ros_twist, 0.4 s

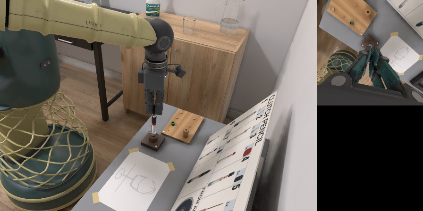R 761 -120 159, 0 0 -100, 28 -96 0, 8. Base. Camera 997 -677 642, -29 73 -62, 91 40 4

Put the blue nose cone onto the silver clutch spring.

twist: {linear: {x: 0.000, y: 0.000, z: -0.032}, angular: {x: 0.00, y: 0.00, z: 0.00}}
gripper: {position: 0.000}
cmd_vel: {linear: {x: 0.000, y: 0.000}, angular: {z: 0.000}}
